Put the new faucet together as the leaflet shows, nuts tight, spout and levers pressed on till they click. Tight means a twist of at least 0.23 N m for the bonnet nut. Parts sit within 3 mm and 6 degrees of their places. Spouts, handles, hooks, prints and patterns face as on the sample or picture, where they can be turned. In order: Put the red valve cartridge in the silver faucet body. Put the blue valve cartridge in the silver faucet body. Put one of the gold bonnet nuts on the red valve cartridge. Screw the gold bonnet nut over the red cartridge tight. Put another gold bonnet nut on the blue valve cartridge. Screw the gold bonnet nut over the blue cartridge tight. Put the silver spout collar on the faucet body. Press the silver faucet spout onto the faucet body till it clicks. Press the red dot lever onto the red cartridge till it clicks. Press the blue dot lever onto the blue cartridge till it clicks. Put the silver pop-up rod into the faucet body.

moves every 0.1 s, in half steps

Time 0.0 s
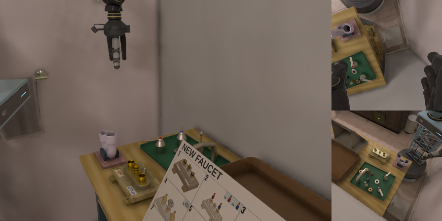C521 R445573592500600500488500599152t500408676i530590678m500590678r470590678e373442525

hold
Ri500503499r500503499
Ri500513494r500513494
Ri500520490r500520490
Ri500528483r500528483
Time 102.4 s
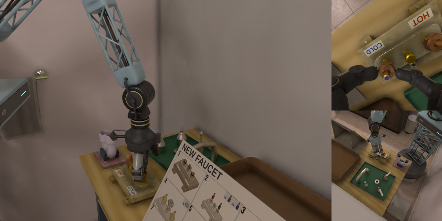C521 R479645470500600500512500599030t500473658i530624657m500526660r470624657e427472484

Rt500503500m500500499
Rt500499499m500498499
Rt500501498i500498501m500494497r500498501
Rt500502498i500494505m500491497r500494505
R500500500500514500500t500501499i500494505m500495498r500493506
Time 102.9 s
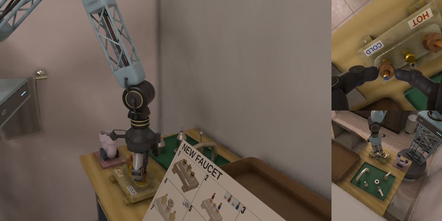C521 R479645470500600500512500599029t500473657i530620661m500525660r470622659e427472484

R500500498500556500500i500497502m500495498r500492506
R500500498500596500500t500502499m500494498r500492506
R500500500500614500500t500504499i500501500m500492498r500493505
R500502500500618500500i500502499m500491497r500492505
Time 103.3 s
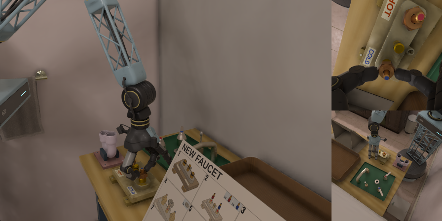C521 R479644470500600500572500570028t500473658i530613667m500524660r470612667e428473491

R500502500500618500500t500505498i500501499m500490496r500493504
R500502500500616502500i500498502r500493504e511516565
R500502500500614502500t500506498i500496503m500489496r500493504
R500502500498612500500t500507497i500496503m500488495r500493504
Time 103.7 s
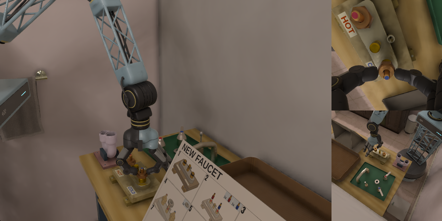C521 R479644469500600501600500494028t500473658i530611668m500524660r470603672e430476503

R500502500498608500500r500493504
R500502500498602500500e507522560
R500502500500568500500i500498501m500488495r500495502
hold
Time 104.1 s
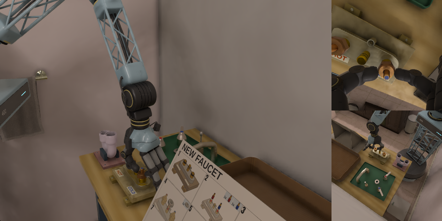C521 R479644469500600500579500439028t500473658i530608670m500524660r470596675e431479514

hold
Ri500497502
Rt500506498m500490496
Rt500502499i500499501m500496499
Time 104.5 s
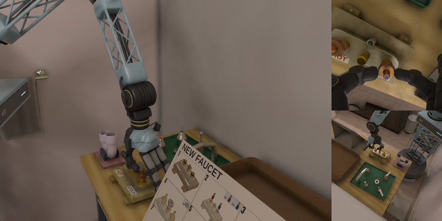C521 R479644469500600500579500439028t500472658i530606672m500524660r470595676e431479514

R500500500500494500500t500499500i500501499m500501500
R500502500500462500500
R500502500500422500500t500499500i500502498
R500502500500398500500t500498500i500502499m500502500e495484452
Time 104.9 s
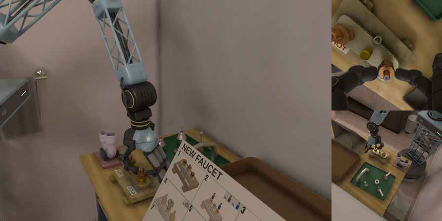C521 R479645469500600500596500471030t500472658i530602674m500525660r470595676e431478509

R500500500500390500500t500496500i500506496m500504500r500502499
R498500500500388500500t500497500i500507495r500514493
R500498498500386500500i500515489r500520489
R500498498502386500500i500514490r500517490
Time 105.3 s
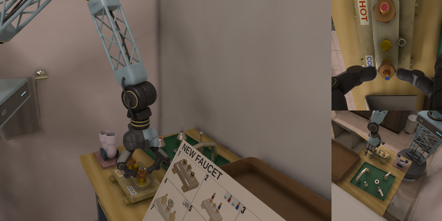C521 R479645469500600500587500549036t500469658i530609670m500528660r470610668e430475498

R500498500502386500500r500515489e493490444
R500500500500386500500r500511491
R500500500500386498500t500501500i500510492
R500500500500414500500t500501500r500505496
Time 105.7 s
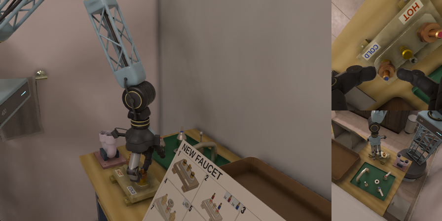C521 R479645470500600500524500597036t500469658i530619662m500529660r470623658e428473487

R500498498500458500500i500505496
Ri500505496
Ri500503497
hold
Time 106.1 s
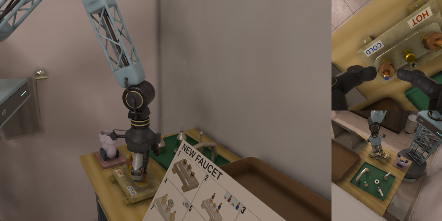C521 R479645469500600499514501599036t500469658i530623659m500529660r470625657e428472484

Rt500504500m500496500
Rt500505500m500495500
Rm500495500
R500500500t500503500m500495500
Rt500498500m500499500
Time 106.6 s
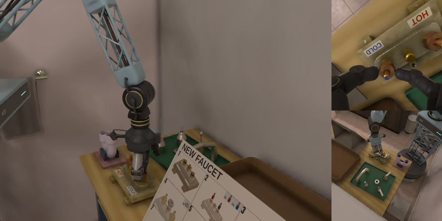C521 R479644470500600499515501599029t500473658i530622660m500525661r470625657e428472484

Rt500501499i500501499m500495498r500497502
Rt500502498i500498502m500493497r500494505
Rt500501499i500497502m500495498r500493506
Rt500503499i500498502m500494498r500493506
Ri500498502m500493498r500492506
